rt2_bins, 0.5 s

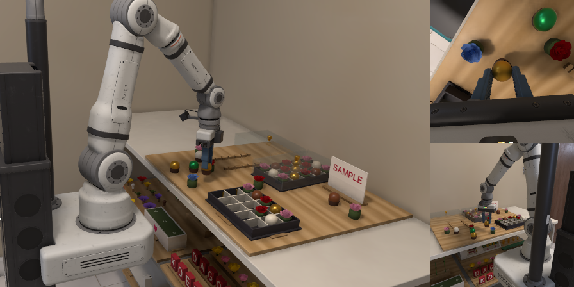R 418 97 861, 1 0 -100, 71 71 1, 32. Base. Camera -265 -1177 1404, 46 83 -31, 88 -47 6

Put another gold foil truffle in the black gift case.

0 135 38 138 128 128 128 191 128 128 128
